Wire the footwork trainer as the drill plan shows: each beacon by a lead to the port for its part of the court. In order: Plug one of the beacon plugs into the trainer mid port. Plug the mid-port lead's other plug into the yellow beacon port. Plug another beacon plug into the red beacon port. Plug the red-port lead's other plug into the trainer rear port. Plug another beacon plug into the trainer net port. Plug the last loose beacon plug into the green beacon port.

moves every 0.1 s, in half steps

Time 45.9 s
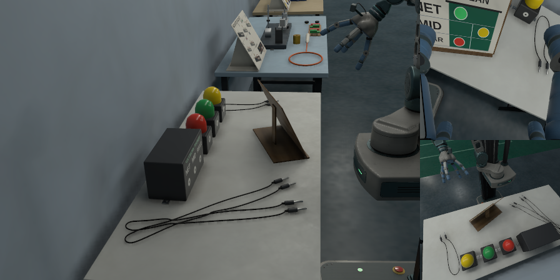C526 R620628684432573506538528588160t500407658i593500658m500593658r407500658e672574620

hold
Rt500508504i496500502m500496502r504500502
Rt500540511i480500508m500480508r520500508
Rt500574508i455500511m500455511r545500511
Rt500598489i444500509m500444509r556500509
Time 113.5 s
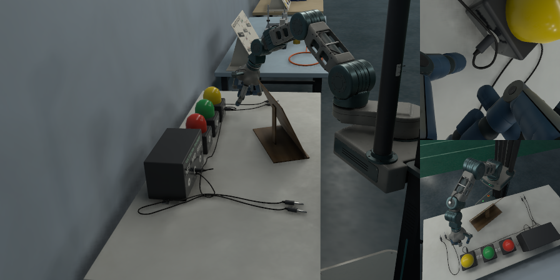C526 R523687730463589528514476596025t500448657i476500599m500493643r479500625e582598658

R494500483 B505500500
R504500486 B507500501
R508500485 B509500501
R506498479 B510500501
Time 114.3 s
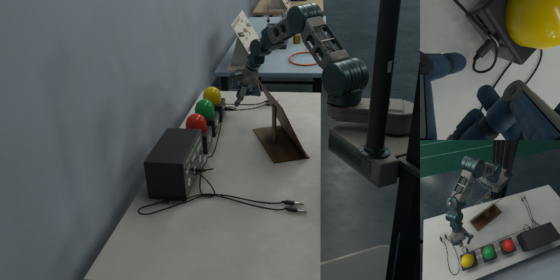C526 R523687730463589528514476596026t500448657i476500599m500493643r479500625e580592660

R511500469 B515500500
R511500469e501490472 B515500501
R512500471 B515500501
R509500470 B515500500
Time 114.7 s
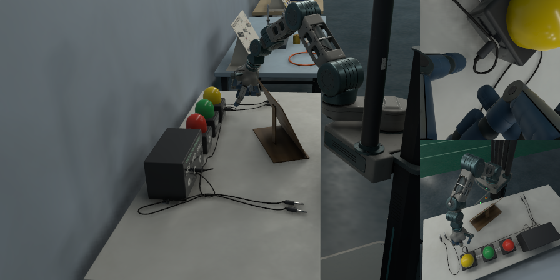C526 R522687729463589528514476596026t500448657i476500599m500493643r479500625e578589660

R510500474 B514500500
R509500476 B513500500
R507498477 B511500500
R506500481 B509500500
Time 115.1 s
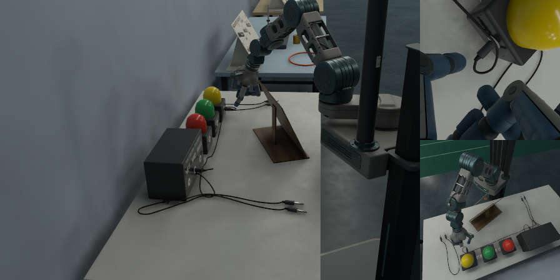C526 R523687729463589528514476596026t500448657i476500599m500493643r479500625e577587662

R506500485 B507500500
R503500491 B506500500
R503500495
hold
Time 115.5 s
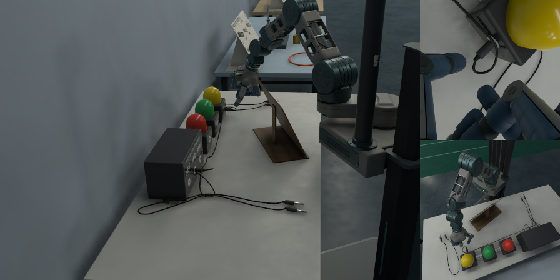C526 R522687729463589528514476596026t500448657i476500599m500493643r479500625e577586663

hold
hold
hold
E504500
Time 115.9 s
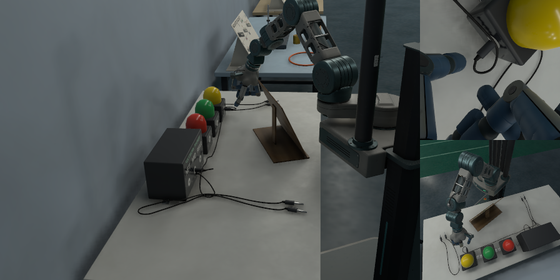C526 R522687729463589528514476596026t500448657i476500599m500493643r479500625e577586663

E519500
E545500
E576500
E605500
